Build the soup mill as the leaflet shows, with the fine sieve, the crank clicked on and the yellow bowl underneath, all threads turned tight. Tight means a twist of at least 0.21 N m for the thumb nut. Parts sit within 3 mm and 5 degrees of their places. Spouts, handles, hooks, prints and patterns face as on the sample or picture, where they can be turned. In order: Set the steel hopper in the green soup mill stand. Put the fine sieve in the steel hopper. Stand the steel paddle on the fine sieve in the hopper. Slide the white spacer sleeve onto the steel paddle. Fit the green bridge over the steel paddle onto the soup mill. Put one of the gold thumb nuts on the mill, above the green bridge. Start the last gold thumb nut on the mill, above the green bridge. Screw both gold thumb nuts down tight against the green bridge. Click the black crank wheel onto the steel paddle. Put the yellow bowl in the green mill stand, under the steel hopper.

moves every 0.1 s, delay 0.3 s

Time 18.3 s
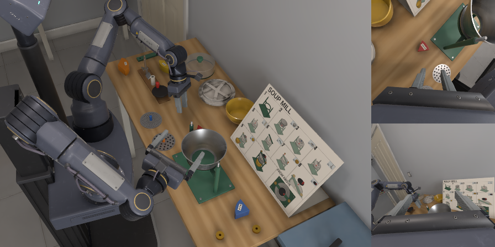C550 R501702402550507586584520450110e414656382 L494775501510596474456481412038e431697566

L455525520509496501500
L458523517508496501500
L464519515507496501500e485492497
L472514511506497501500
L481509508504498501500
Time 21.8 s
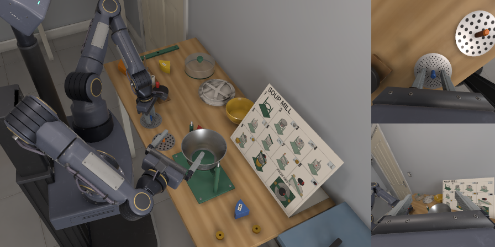C550 R501702402550507586584520450110e414656382 L463807516510599496466500406038e423702571

hold
hold
hold
hold
hold
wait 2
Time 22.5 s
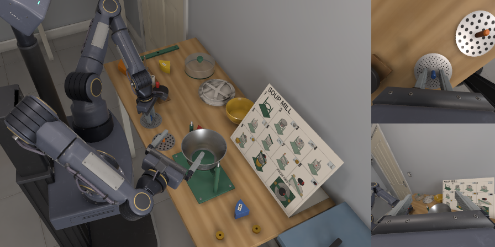C550 R501702402550507586584520450110e414656382 L463807516510599496466500406015e423702571

L499499500
L499497499
L500493497
L501486495
L504477489
L507468481500501500500e504478487
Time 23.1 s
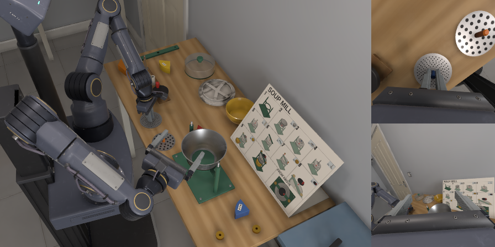C550 R501702402550507586584520450110e414656382 L463806516510599496466500406011e423701570

L510462473e508477484
L513457468500501500500e511477482
L514457465
L515456463500501500500
L515458463
